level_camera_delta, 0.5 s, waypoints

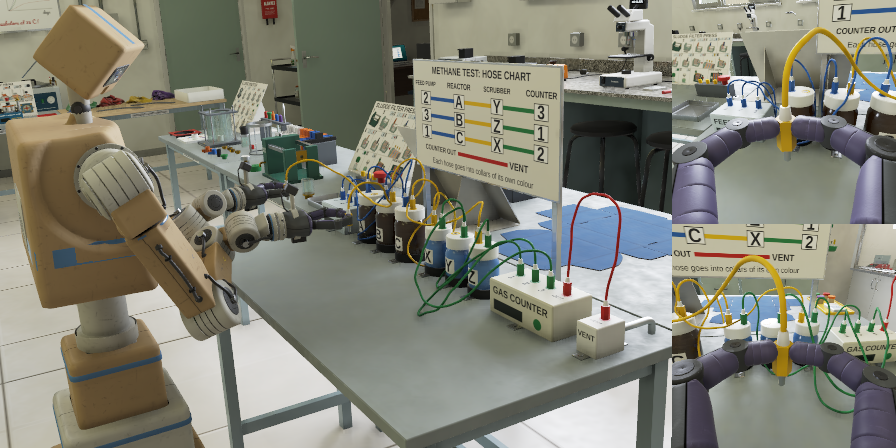R 2 424 1520, 96 0 27, 27 0 -96, 7, tips 0 -13 130, 0 11 131. L -155 424 1842, 75 0 66, 66 0 -75, 7, tips 0 13 130, 0 -11 131. Base. Camera 629, -2 28 96, 100 7 0

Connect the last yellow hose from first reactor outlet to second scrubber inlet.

R502501501500500500493t500518487i500474479 L502501501500500500493t500482487i500527479 B573500501
